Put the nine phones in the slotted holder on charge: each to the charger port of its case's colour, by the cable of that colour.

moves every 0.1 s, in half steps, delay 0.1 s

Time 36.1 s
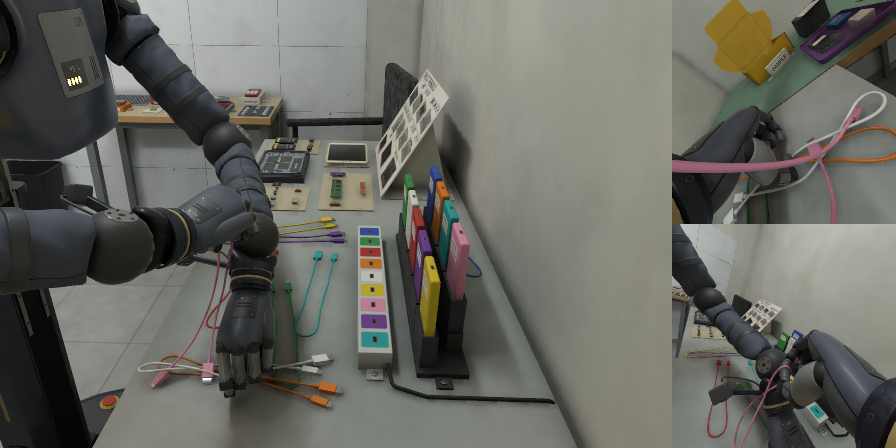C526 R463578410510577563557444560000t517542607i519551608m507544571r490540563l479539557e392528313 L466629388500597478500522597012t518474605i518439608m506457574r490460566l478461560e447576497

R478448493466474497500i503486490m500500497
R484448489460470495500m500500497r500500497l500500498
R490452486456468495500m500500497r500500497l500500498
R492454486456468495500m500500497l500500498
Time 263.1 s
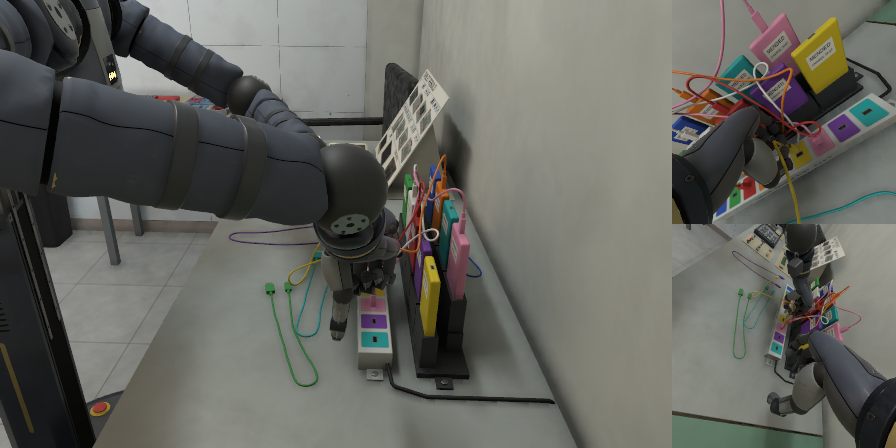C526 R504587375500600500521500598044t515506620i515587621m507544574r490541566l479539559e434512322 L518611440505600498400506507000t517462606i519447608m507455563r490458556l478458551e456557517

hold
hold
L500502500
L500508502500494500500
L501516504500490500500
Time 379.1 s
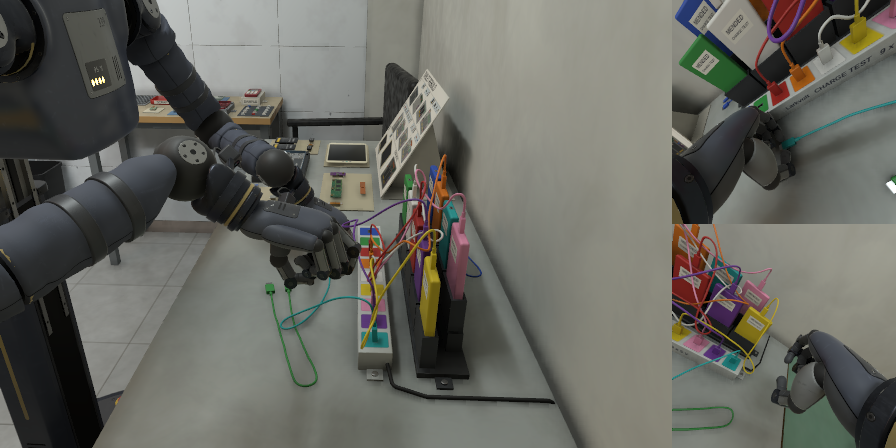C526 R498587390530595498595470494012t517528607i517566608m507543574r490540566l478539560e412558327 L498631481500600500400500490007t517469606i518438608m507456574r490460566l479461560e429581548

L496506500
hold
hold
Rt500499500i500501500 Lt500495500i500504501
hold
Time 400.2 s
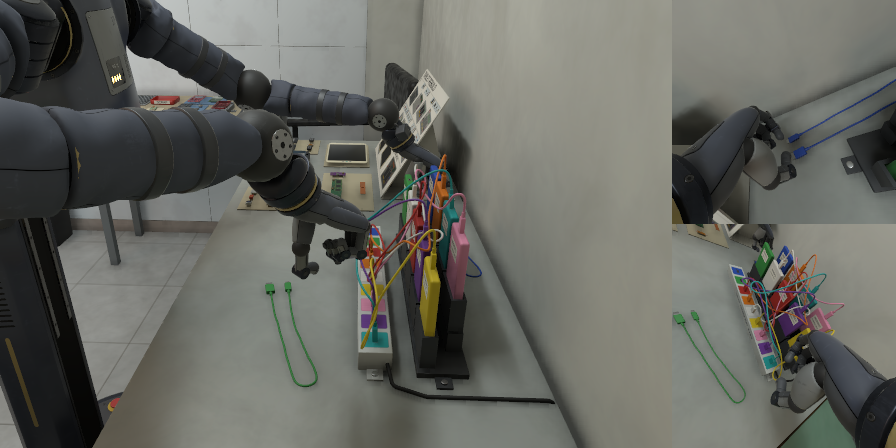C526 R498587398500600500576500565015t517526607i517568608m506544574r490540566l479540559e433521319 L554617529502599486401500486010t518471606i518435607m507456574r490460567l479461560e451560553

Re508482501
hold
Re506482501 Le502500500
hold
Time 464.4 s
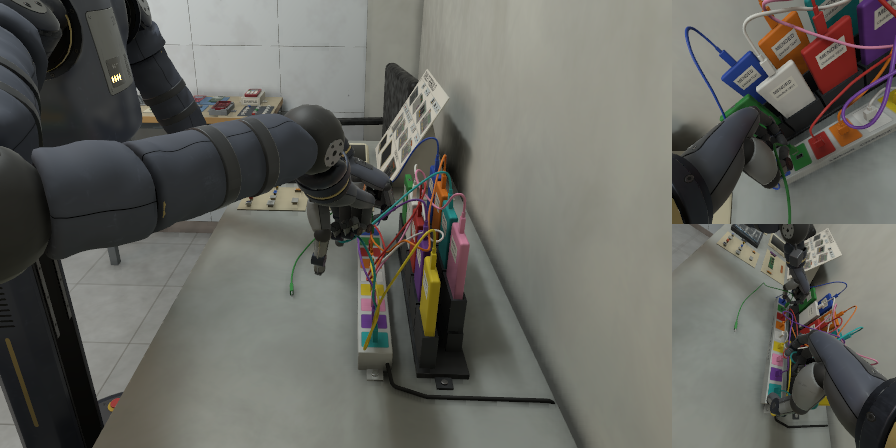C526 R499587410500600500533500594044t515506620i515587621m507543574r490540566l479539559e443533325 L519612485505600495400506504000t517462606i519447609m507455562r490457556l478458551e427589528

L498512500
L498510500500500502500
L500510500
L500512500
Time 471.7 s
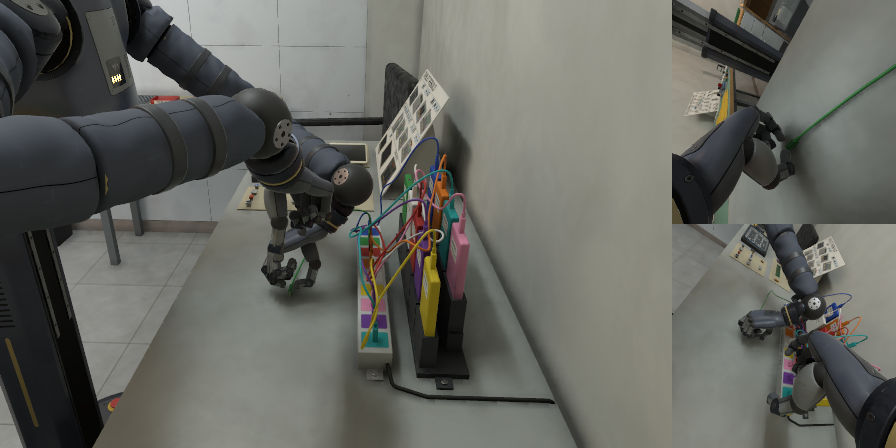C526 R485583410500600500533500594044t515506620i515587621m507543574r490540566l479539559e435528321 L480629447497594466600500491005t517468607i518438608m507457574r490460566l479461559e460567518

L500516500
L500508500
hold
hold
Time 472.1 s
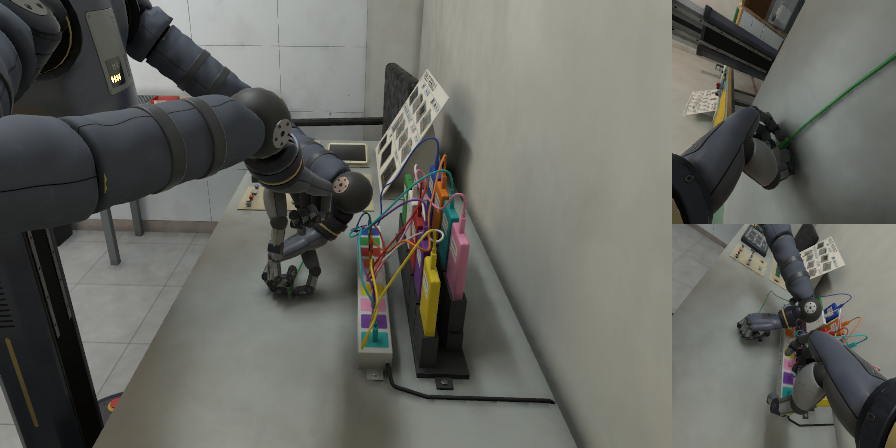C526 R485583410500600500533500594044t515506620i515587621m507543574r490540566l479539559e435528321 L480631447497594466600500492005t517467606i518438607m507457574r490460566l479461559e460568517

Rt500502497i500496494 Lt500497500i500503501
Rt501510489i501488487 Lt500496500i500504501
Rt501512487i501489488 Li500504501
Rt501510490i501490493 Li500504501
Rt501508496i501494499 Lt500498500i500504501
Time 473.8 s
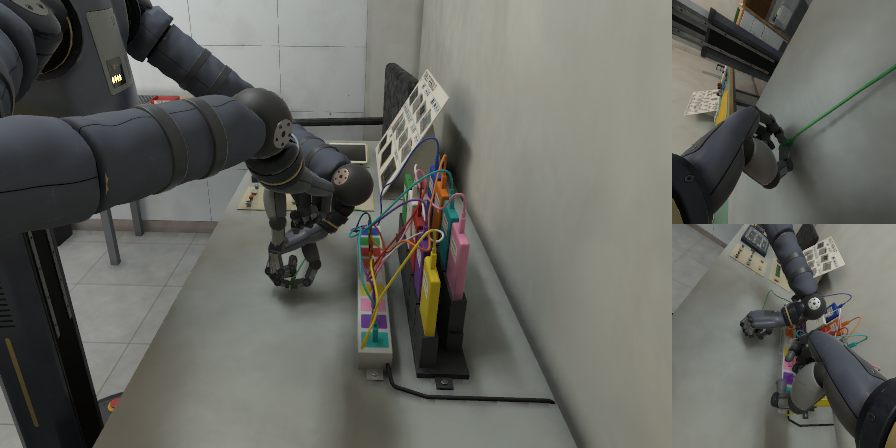C526 R485583410500600500533500594017t517524607i517569607m506543574r490540566l478539560e435528321 L480625447497594466600500492000t517463606i519445608m507457566r490460559l479460553e461567520

L500460502503466506500m500499498
R500500502 L500464504505454511500m500499498r499499499l500499499e490502539
R499498510500500498500 L500466504505442515500e483504547
R500496522 L501464506505436515500
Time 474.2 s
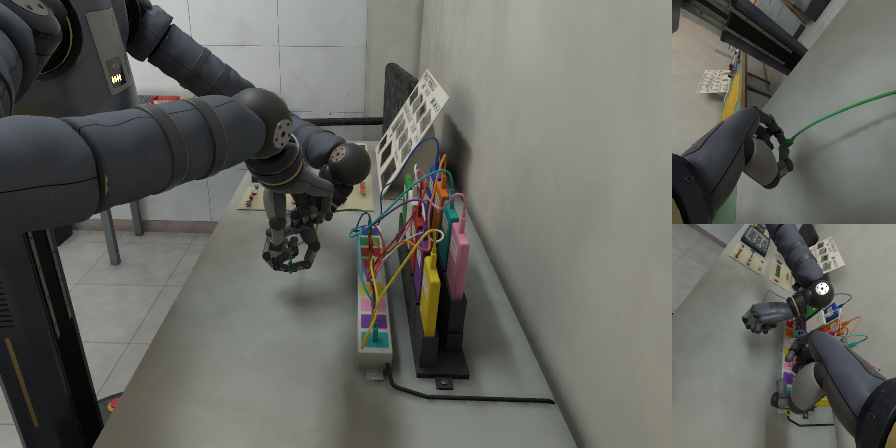C526 R485583410500600500533500594017t517524607i517569607m506543574r490540566l478539560e436528321 L481617447501595469598505519000t517463606i519445608m507456563r490459557l478459551e459567527

R501494534500500496500 L503466510504434517500t501492495i501508495m500499500r500498499
R502494544499502494500 L505470515504434518500t502493496i501507496
R507492549499502492500 L506472517504434520500t502491495i502508495
R513492552501502492500 L506474517504434520500t502492496i502507496l500499500
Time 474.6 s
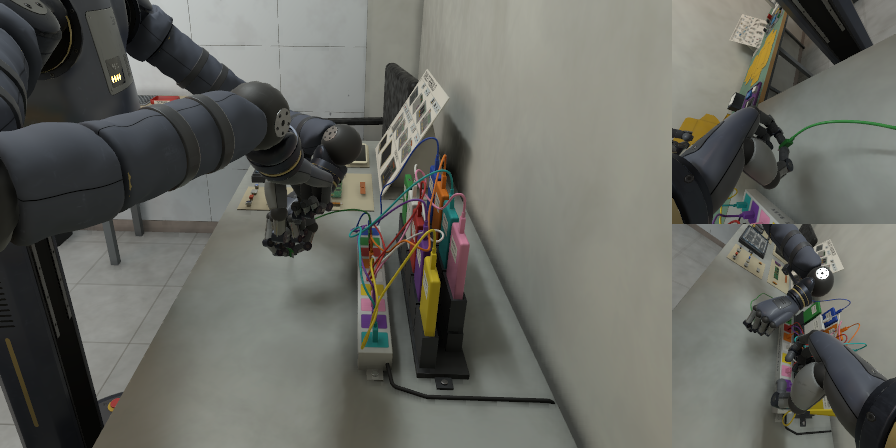C526 R486582418504600500534499594017t517524607i517569607m506543574r490540566l478539560e442533325 L481610450504596473576515563000t518463606i519445608m507455563r490457556l478459551e452569538

R515492552501502490500 L508476519502434522500i501507496
R515492552499504490500 L508480523500436524500
R513492552499504490500 L509482527497438528500
R513492552501502488500e541522536 L511484531495438530500
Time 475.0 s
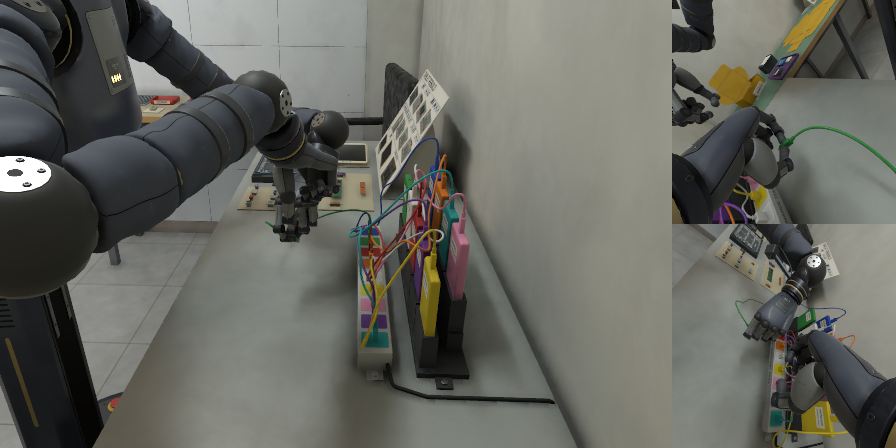C526 R489580429510599499536497593017t517524607i517569607m506543574r490540566l478539560e451540332 L483605454499597475535523591000t518463606i519445608m507455563r490457556l478458551e444571548

R511492551501502488500 L513486533491438529500
R509492553499502488500 L513488535489440531500i501508495
R505494555499502488500 L514488540485444535500
R505494555499504488500 L516490544480446536500i501507495
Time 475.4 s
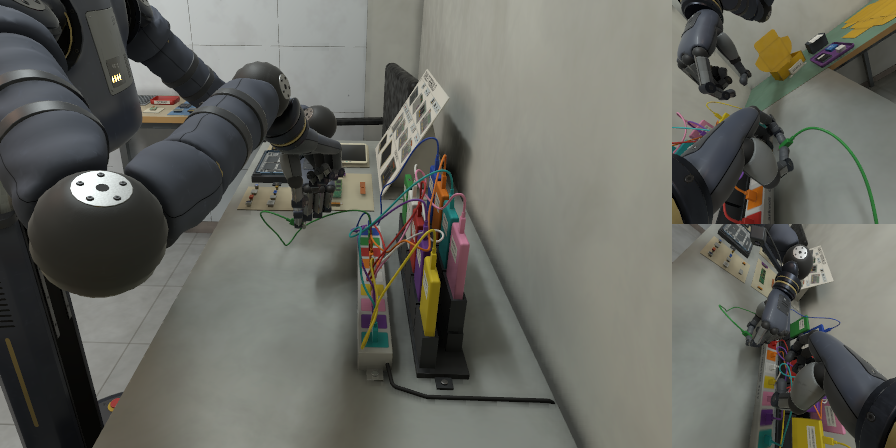C526 R492578440519598499537494593017t517524607i517569607m506543574r490540566l478539560e460545341 L485602461490594466487532594000t518463606i519445608m507455563r490457556l478458551e433572556

R501492554501504488500 L515492548474450538500
R499492554501504488500 L515490550468454539500i502508495e443502531
R495492554499502488500 L517490554460460538500i502507496
R493492554499502486500 L518492558455466534500
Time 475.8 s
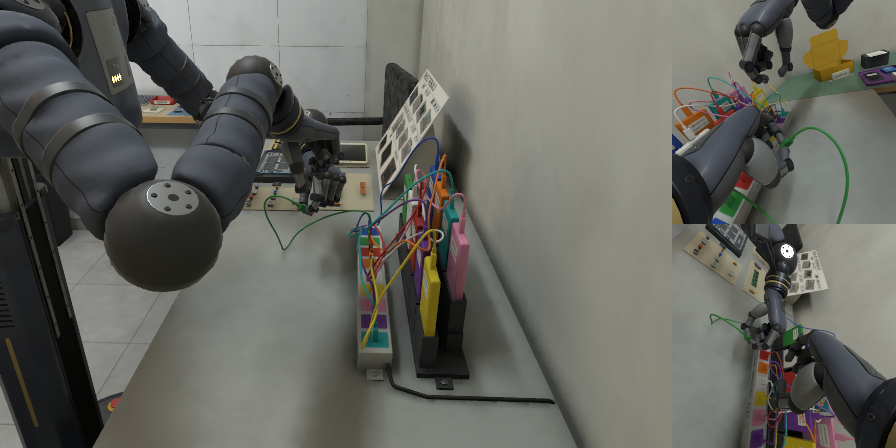C526 R492577451527596499539490592017t517524607i517569607m506543574r490540566l478539560e467551353 L489599470481580443445540574000t518463606i519445607m507455563r490457556l478458551e421573563

R489494553499504486500 L519492556455476528500i501508495
R485494551499504486500 L517492552460484522500t501490495i501510494
R483494551499502486500 L514492540468490515500t501491495i500509494m500500499
R481494548499502486500 L509496529479494510500t501490495i499509494
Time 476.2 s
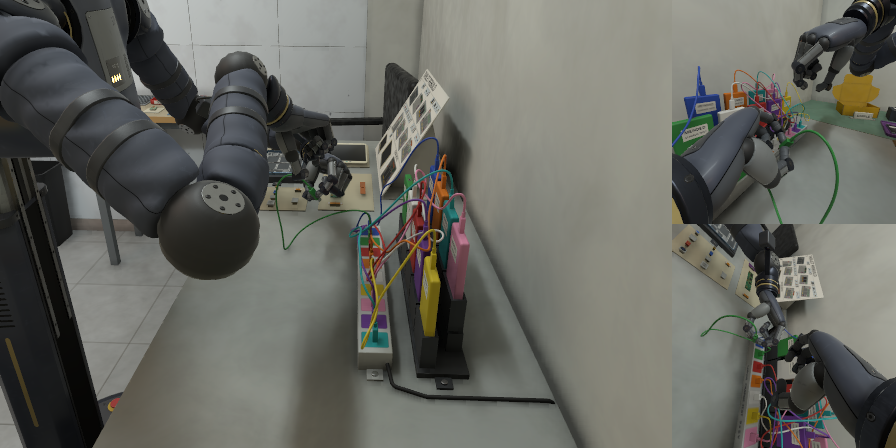C526 R490575463537593497540487591017t517524607i517569607m506543574r490540566l478539560e472556366 L492596481479554418426546549000t518463606i523446607m507455563r490457556l478458551e413577560

R483498551501504486500e518514564 L505498515t501493496i498507495
R489502551501504486500e514514564
R499506552499504488500e510514559 L500498498500500500500
R507512549499502490500
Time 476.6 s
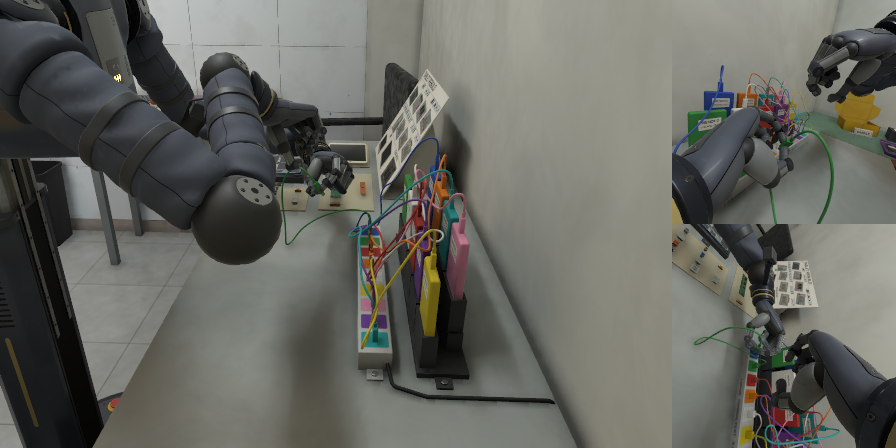C526 R488575473546589496540483590017t517524607i517569607m506543574r490540566l478539560e475559380 L493596484479548415424547545000t518463606i520445607m507455562r490457556l478458551e412578560

R512516543501502492500
R513518533
R510514523500500496500
R507508515
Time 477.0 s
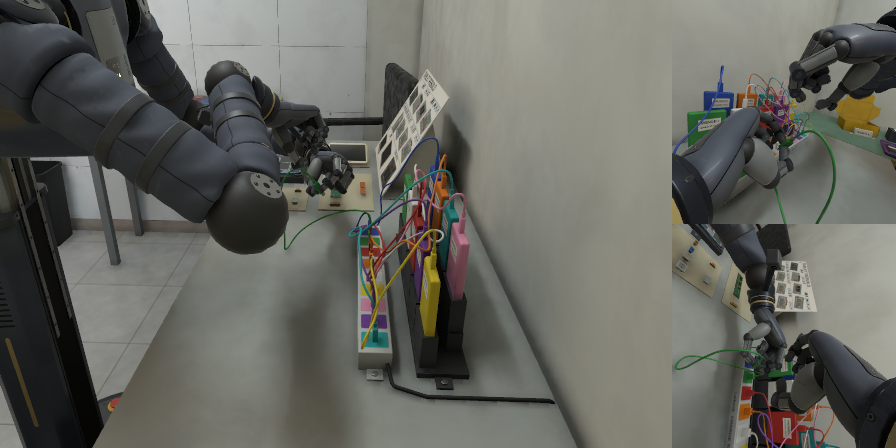C526 R491578482550587496541481589017t517524607i517569607m506543574r490540566l478539560e475561387 L493596484479548415424547545000t517463606i520445607m507455562r490457556l478458551e412578560

R503504506
hold
R500500500
hold
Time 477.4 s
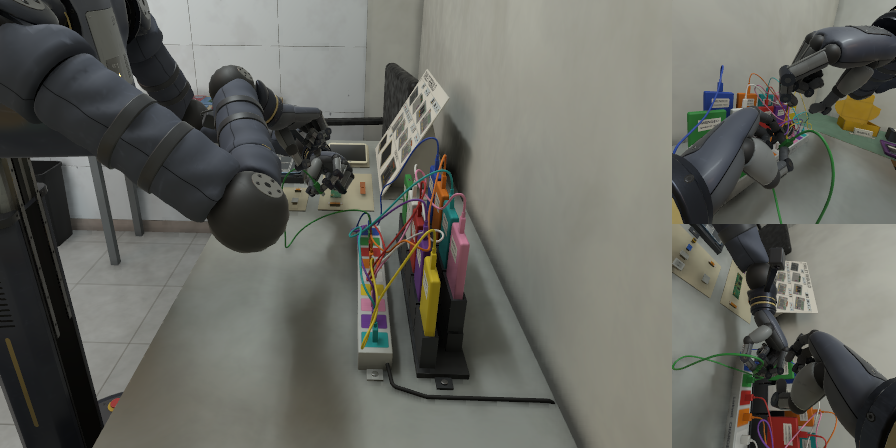C526 R491579483551586496541481589017t517524607i517569607m506543574r490540566l478539560e475561387 L493596484479548415424547545000t517463606i520445607m507455562r490457556l478458551e412578560

hold
hold
R502514504501504494500t501502499i500499500
R501530508499508490500t501505499i500495500
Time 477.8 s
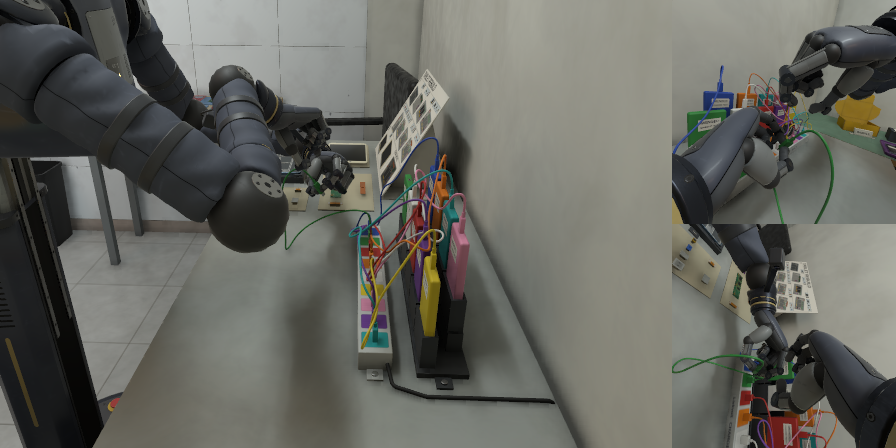C526 R491579484551586496541480589016t517524607i517569607m506543574r490540566l478539560e475562388 L493596484479548415424547545000t517463606i520445607m507455562r490457556l478458551e412578560

R501542512499508490500t501505500
R501544514499508490500
R499538510i500498500e491514511 Lt503493497i500507496
R499528506t500499499i501498499r500500499
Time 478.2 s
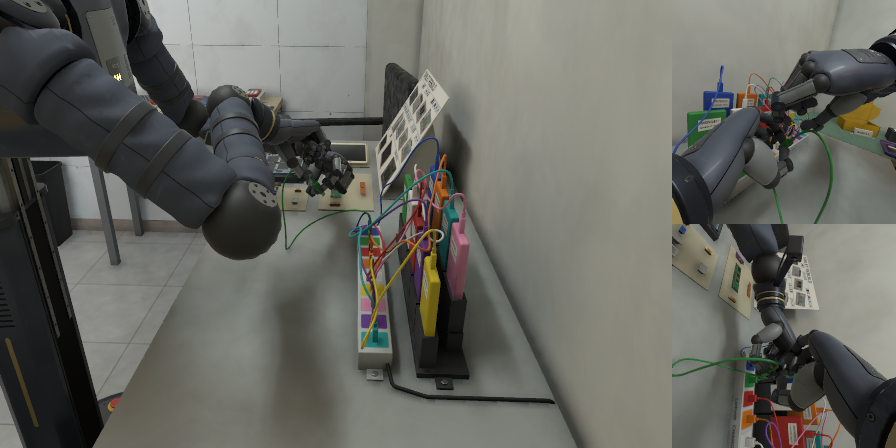C526 R492588486557582492545478587009t518529607i517565608m506543574r490540566l478539560e472566391 L493596484479548415424547545000t517463606i520445607m507455562r490457556l478458551e412578560

R502514504t500505497i501492497m501501498r500500497l501500498 L500500500
Rt500501499i500498499m500501500r500500499l501500500
Rt501507498i501494498m500500499r500500498l500500498
Rt500498502i499504502m500500502r500500502l500500501
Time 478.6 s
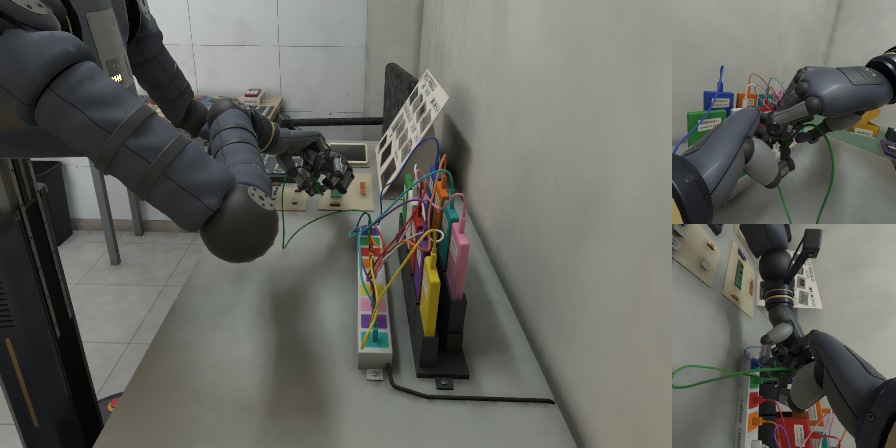C526 R492590487557582492545478587005t518532605i518560606m506544573r490540565l479539559e472567391 L493596484479548415424547545000t519463606i519445607m507455562r490457556l478458551e412578560

hold
hold
hold
hold
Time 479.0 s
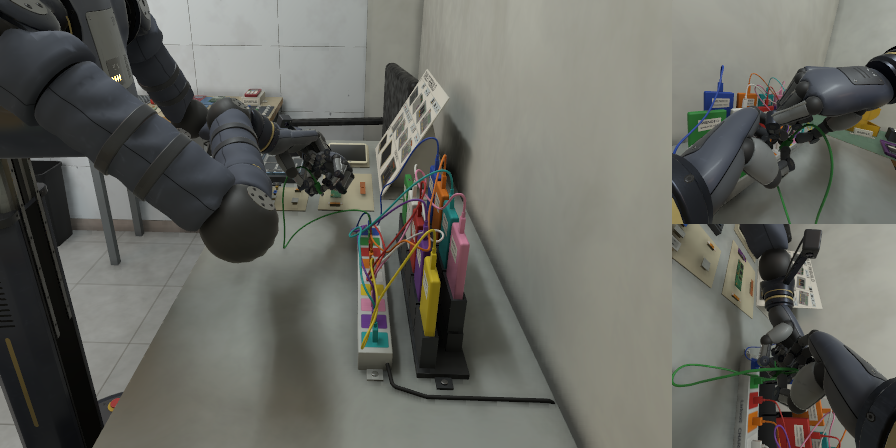C526 R492590487557582492545478587008t518531606i518564608m506544574r490540566l479539560e472567391 L493596484479548415424547545000t519463606i519445607m507455562r490457556l478458551e412578560

hold
hold
hold
hold
R500500498503498506500t500505500i501495500 Lt500492496
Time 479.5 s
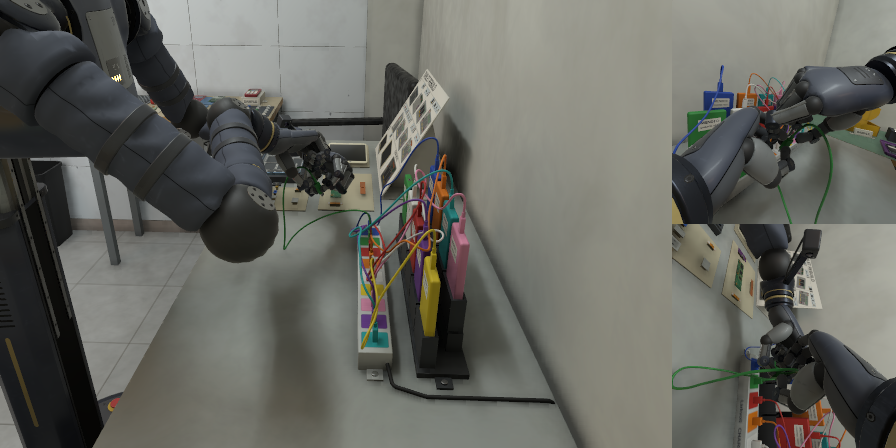C526 R492590487557582492545478587008t518530607i518564608m506544574r490540566l479539560e472567391 L493596484479548415424547545000t520463606i519445607m507455562r490457556l478458551e412578560

R502500496507498511500
R503500494507498511500i501495500
R502500496503498508500i500495500
R500500498502498504500t500501500i500495500
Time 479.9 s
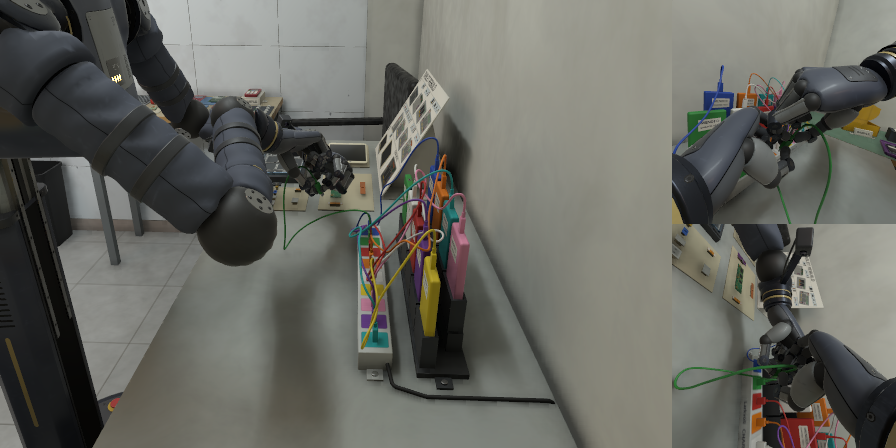C526 R492590486552585496545477586001t518535607i519559608m506544574r490540566l479539560e471567388 L493596484479548415424547545000t519463606i519445607m507455562r490457556l478458551e412578560

Rt500502500i501495500
Rt500503500i501495500
Rt500501500
Rt501508495i501492494m500500498r500500498l500500499
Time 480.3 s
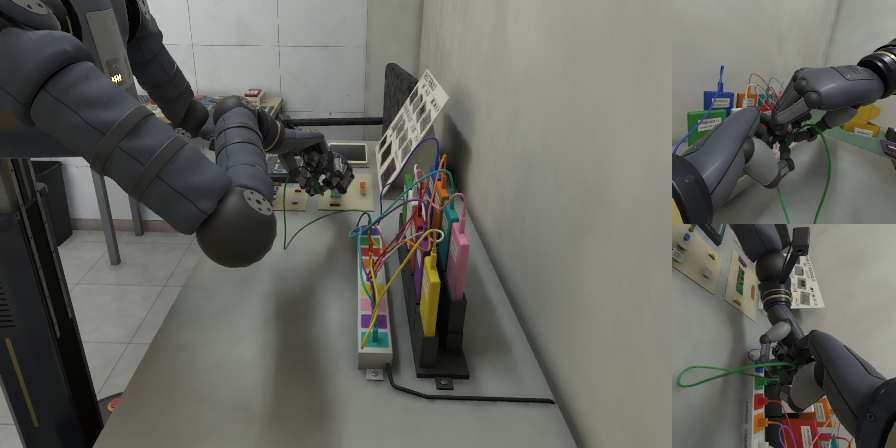C526 R492590486551586496544478587000t518536607i519553609m506544574r490540566l479539560e471566388 L493596484479548415424547545000t519463606i519445607m507455562r490457556l478458551e412578560

Rt502517489i503484488m500500497r500500497l500500497
Rt503522484i505479483m500500497r500500497l501500497
Rt502520487i504481486m500500497r500500497
Rt502516490i504484489m500500497r500500497l501501498
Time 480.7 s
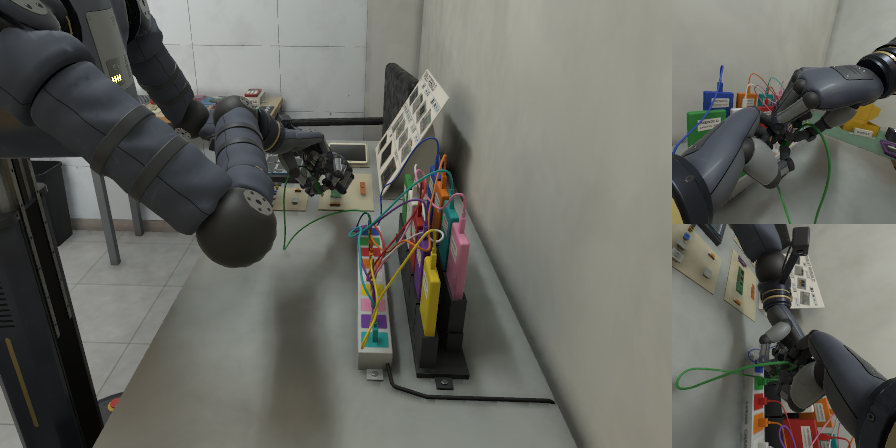C526 R492590486551586496544477587000t518537606i519553608m506544571r490540563l479539557e471566388 L493596484479548415424547545000t519463606i519445607m507455562r490457556l478458551e412578560

Rt501512493i502488492m500500497r500500497l501500498
R500500500m500500497r500500497l500500498
Rm500500497r500500497l500500498
Ri502487492m500500497l500500498
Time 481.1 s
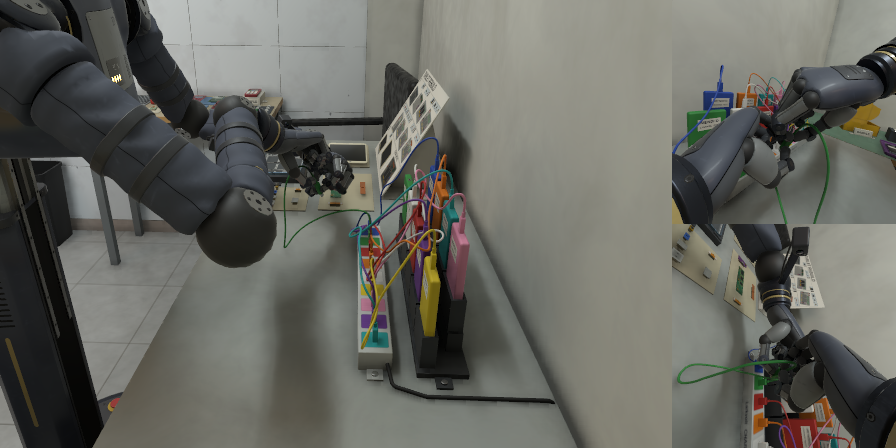C526 R492590486551586496544478587000t518538606i520553609m506544567r490540560l479540554e471566388 L493596484479548415424547545000t519463606i519445607m507455562r490457556l478458551e412578560

hold
Rm500500497r500501498l500501498 Lt499493496
hold
hold
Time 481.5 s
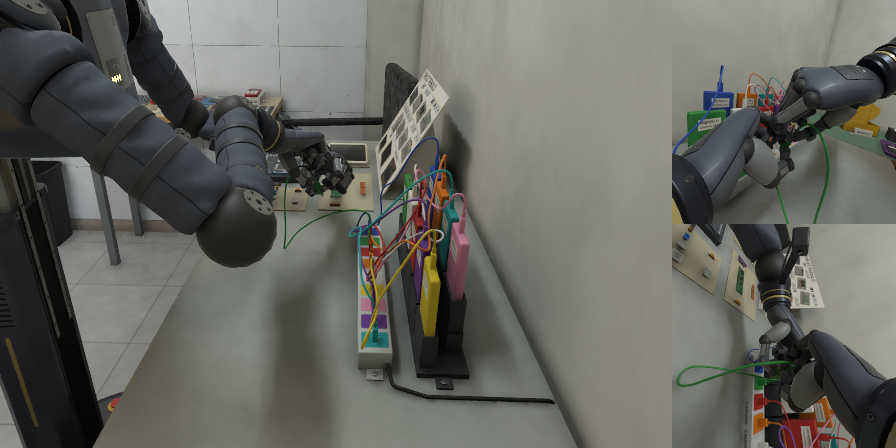C526 R492590486551586496544478587000t518537606i519553609m507544563r490540557l478541552e471566388 L493596484479548415424547545000t518463606i519445607m507455562r490457556l478458551e412578560

Rm500501499r500501499l500501499 Lt500495498i501504498
Lt500499500i500501500
Lt500501500i500499500
Rr499502499 Lt500503500i499497500
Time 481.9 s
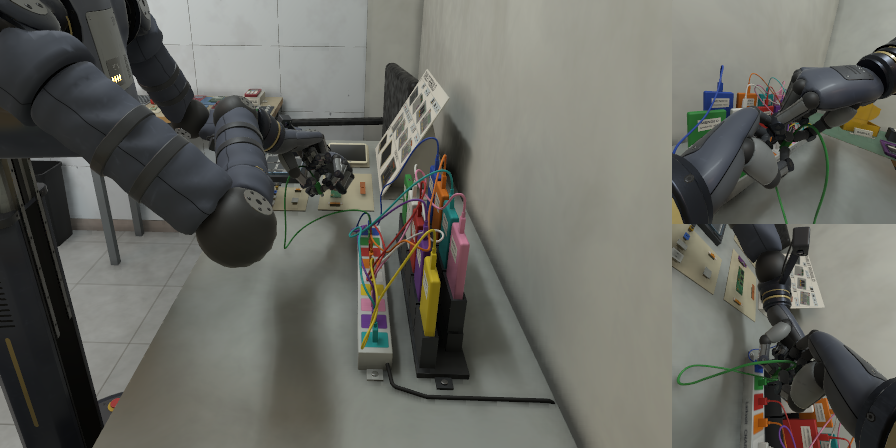C526 R492590486551586496544478587000t518537606i519553609m507545562r490541556l478542551e471566388 L493596484479548415424547545000t518464607i519445608m507455562r490457556l478458551e412578560

Lt500504499i499496499
Lt500506500i499493500m500501502r500501501l500501501
Lt499513501i498486500m500501506r500500503l500500503
Lt497517504i497480503m500500507r500501504l500501504
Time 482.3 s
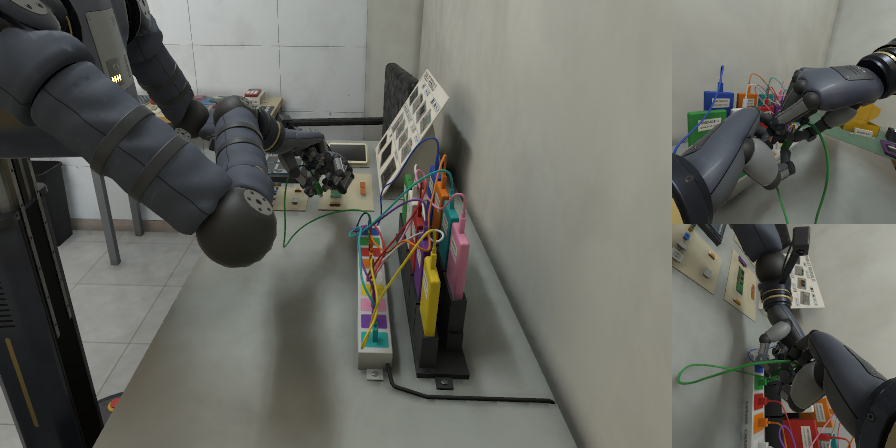C526 R492590486551586496544478587000t517537606i519553609m507545562r490543556l478542551e471566388 L493596484479548415424547545008t518469606i518438608m507456563r490457557l478458552e412578560

Lt497518511i498479512m500500506r500503505l501502506
Lt497515512m499500506r500502506
Lt498509508i500492508l500500502
Lt498504503m500500503r500500502l500500502
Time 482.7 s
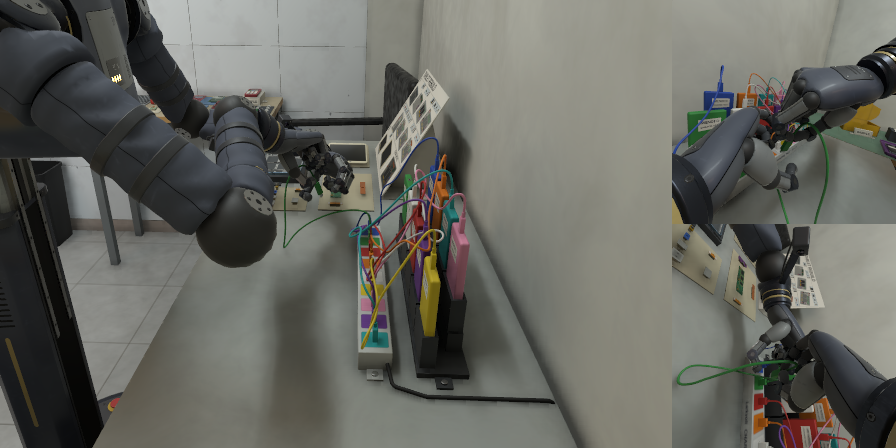C526 R492590486551586496544478587000t517537606i519553609m507545562r490543556l478542551e471566388 L493596484479548415424547545041t515491618i515415619m506456572r490460563l478460558e412578560

Lt499501501r500500502
L498498500t501501500l501501502
hold
L502498504
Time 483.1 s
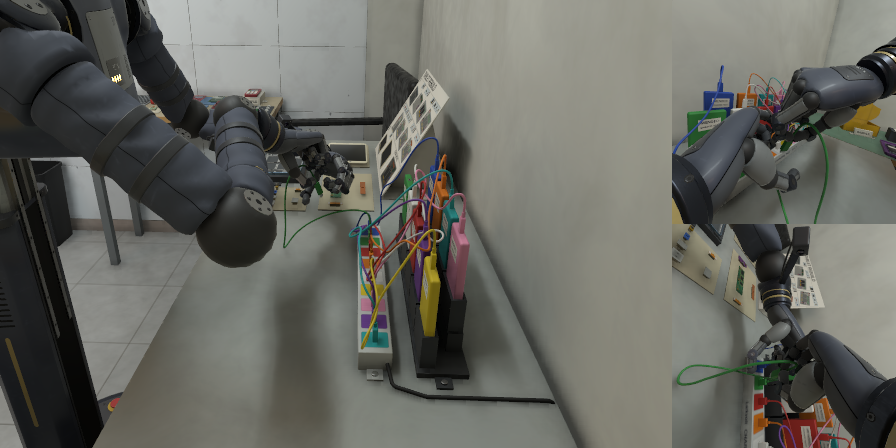C526 R492590486551586496544478587000t517537606i519553609m507545562r490543556l478542551e471566388 L493595484479548415424547545044t514493620i515413621m506456574r490460566l479461560e412578560

R506494503 L507498513
R523482512 L513494529
R546466525500498504500 L518488546
R567450535499492512500 L521486556
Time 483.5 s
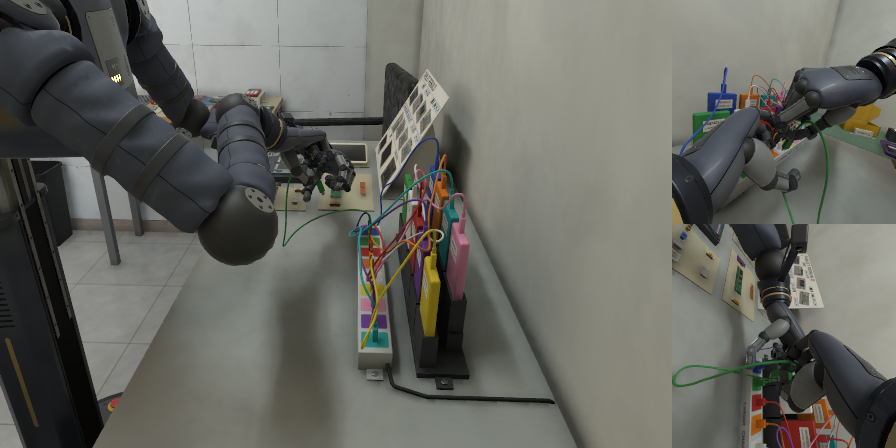C526 R495588488551586496544478587000t517537606i519553609m507545562r490543556l478542551e474564390 L495595488479548415424547545045t515494620i515413621m506456574r490460566l479461560e413577561

R583440538496484520500 L524482563502500498500
R595436539493476531500t502515492i503485490 L523480569513502493500e519468530
R601444534492472537500t502517490i504483488 L519478576523506486500i500501500e518456540
R604460522494472540500t503520487i504482485 L504480583532508483500i500502500
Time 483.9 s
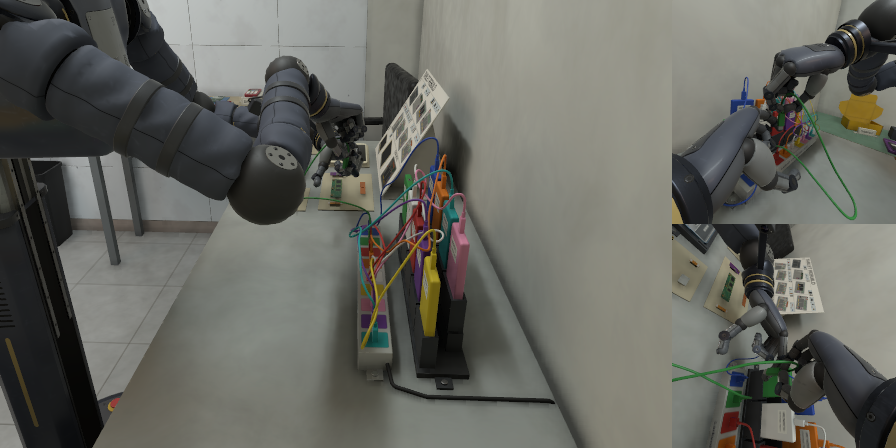C526 R513576496535594498536489593000t518537607i519552609m507545562r490543556l478542551e484548397 L500591502480554418426547549045t515494620i515412621m506456574r490460566l479461560e417570567

R604480510496472538500t503522485i505480483 L494482586538506480500
R600494502497476530500t504524483i506478481 L482484585542508478500
R593504497498482522500t504525482i506477480 L474488584545510476500
R563520488499490514500 L468490585547508474500
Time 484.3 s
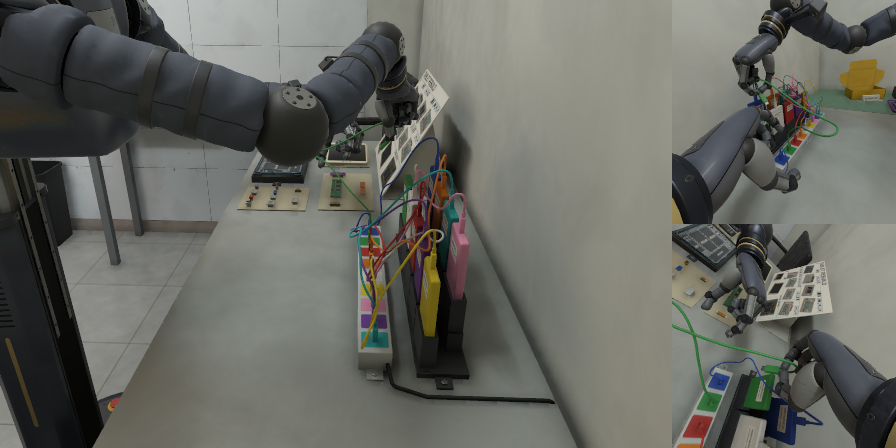C526 R533573498511599499519499598000t517538607i519552609m507545562r490543556l478542551e487537409 L498588521486577438436541565044t515494620i515413621m506456574r490460566l479461560e413559577

R528536481 L461492589547508474500e451428549
R504538476 L462492585542508478500e454428544
R498526480t504523484i506478482 L466492577536508483500e459438532
R497514490t503519488i505482486m500501499r500501499l500501499 L474496562525506488500e468448523
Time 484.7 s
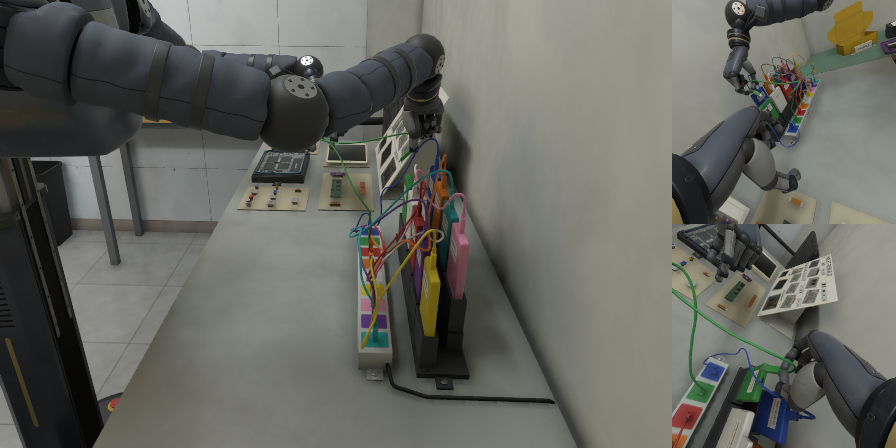C526 R539579495507600499516500599000t517538607i519552609m507545562r490543556l478542551e486540409 L491587540498594466446528580045t515494620i515413621m506456574r490460566l479461560e403545586

R498510496t502515491i503485489m500501498 L481498546515504491500e479464514
R498506498t502513492i503487491m500501499 L489500527e487482507
hold
Rm500499501l501499501
